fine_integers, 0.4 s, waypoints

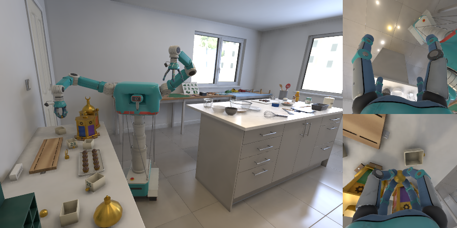R 370 -560 162, 0 0 -100, -100 -3 0, 19, tips 0 -17 123, 16 0 123, 0 16 123, -17 0 123. L 377 318 483, 0 0 -100, 0 -100 0, 126, tips 0 73 123, 73 0 123, 0 -73 123, -73 0 123. Base. Camera 1714 241 577, -96 5 -27, 4 100 4
37036,-56030,16243,22525,-21808,6,1943,0,-1682,12278,1647,0,12300,0,1601,12328,-1655,0,12294,37741,31847,48338,31389,42,-7,12610,0,7272,12312,7278,0,12309,0,-7278,12309,-7279,0,12309,0,0,0

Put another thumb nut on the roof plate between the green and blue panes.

38749,-51775,18959,26741,-16435,-48,442,0,-806,11878,343,0,11686,0,148,11596,-377,0,11672,37750,31859,48332,31387,42,-9,12610,0,7273,12311,7280,0,12308,0,-7279,12309,-7280,0,12308,0,0,0
